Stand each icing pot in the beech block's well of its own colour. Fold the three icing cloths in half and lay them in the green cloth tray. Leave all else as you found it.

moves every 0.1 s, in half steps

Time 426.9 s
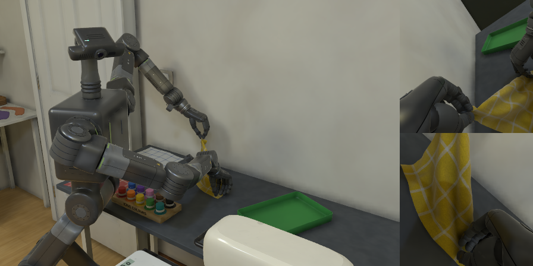C520 R518705618500600500557500582005t515537625i521557626m504557626r488557622l472560609e479643524 L502662673519598494407520532000t516454623i521441624m507450626r487448622l472447609e419563690

R498504494 L504502499502500499500
R495504493500502500500m500501500 L506506498503500497500
R495504491 L509508497505500496500
R492504490498502501500t500498500m499500499 L509512497507498495500
R490504489498504501500 L514514497506498494500
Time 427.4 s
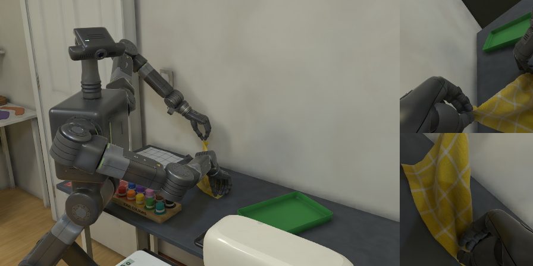C520 R517705618500600500558500582005t515537625i521557626m504559626r488557622l472560609e479643523 L503664673521598497408521532000t516454623i521441624m507450626r487448622l472447609e415570694

R489504487m499498499 L514518497508500493500
R489504487501504502500 L516520497509500495500
R489504487501506502500i499499499m500499500 L517520494509500495500
R489504487 L518520496510498492500
R489504487498504501500i499497498 L518520496510498492500
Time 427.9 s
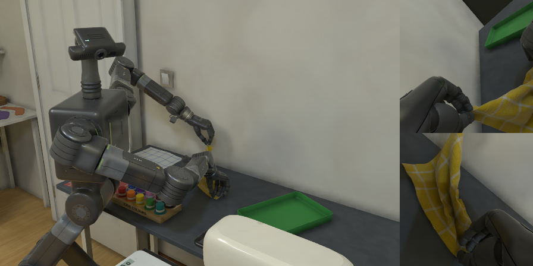C520 R515705615500600501561499579005t515538624i521558625m503557625r488557622l472560609e479645520 L509670673528596506409524533000t516454623i521441624m507450626r487448622l472447609e410589700

R489504487498504501500i500497499 L517520494508500493500
R489504487498504501500t500497501i500499500m501500500 L517520494507500495500
R489504487500504500500 L516522492507500495500
R489504487501504502500t500496501 L516522492507500495500
R489504487499504503500 L516524492505500496500
